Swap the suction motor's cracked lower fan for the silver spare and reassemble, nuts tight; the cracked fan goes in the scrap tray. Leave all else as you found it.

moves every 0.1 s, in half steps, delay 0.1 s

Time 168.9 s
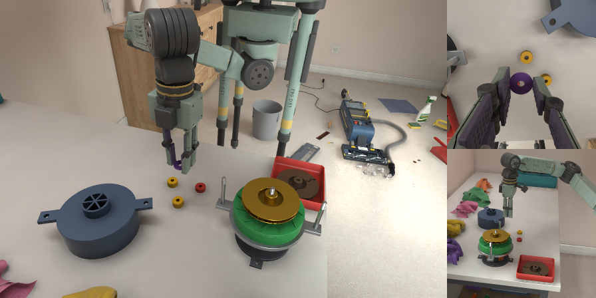C536 R483586357500600500407500536027e451546439

R626460442e571466416
R619474445e573474423
R610484450e570484430
R587502461
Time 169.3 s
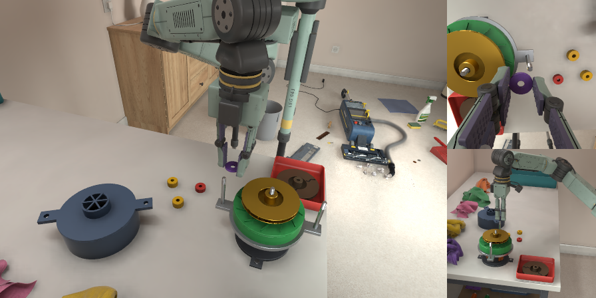C536 R509577345500600501407500536027e466539421

R568512469
R540522480
R517522490
R504514498
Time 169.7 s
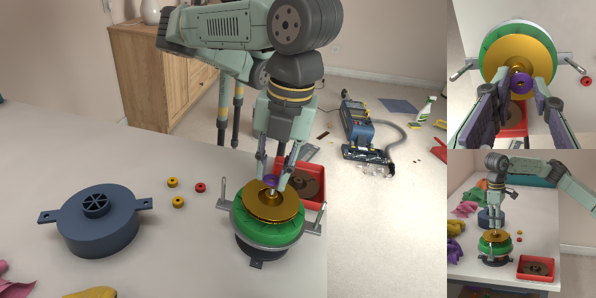C536 R524579339500600500407500536027e475540411

hold
hold
hold
R500502500
R500506500
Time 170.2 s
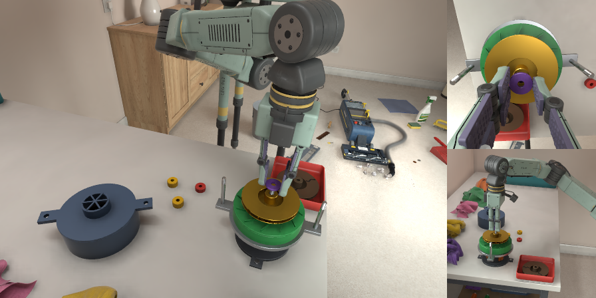C536 R525581338500600500407500536027e475540411

R500508500
R498510499
R500512500
R500514500
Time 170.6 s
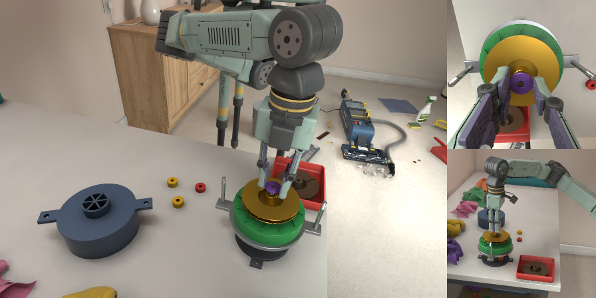C536 R525582338500600500407500536027e475541411

R500512500
R500512500
R500510500
hold
